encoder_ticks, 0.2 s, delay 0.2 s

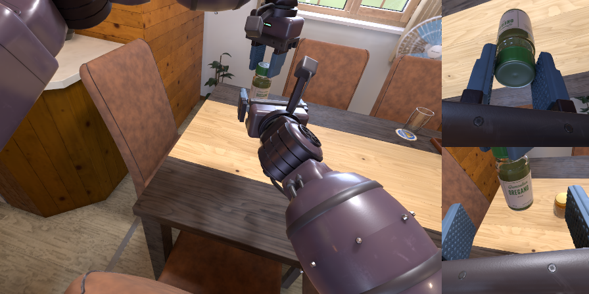R joints 112 22 -65 83 -157 27 -120, 718 297 365, 49 87 -9, 87 -49 0, 94. L joints -33 146 65 61 122 -95 -146, 757 370 404, 0 -1 -100, -30 95 -1, 38. Torso joints 126. Camera 414 0 587, 43 62 -66, 87 -49 10
3318,2293,1312,2996,263,2360,678,94,1676,3712,2782,2739,3439,969,383,38,126

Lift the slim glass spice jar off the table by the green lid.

3319,2293,1312,2998,263,2362,678,94,1695,3716,2846,2766,3419,919,330,28,125
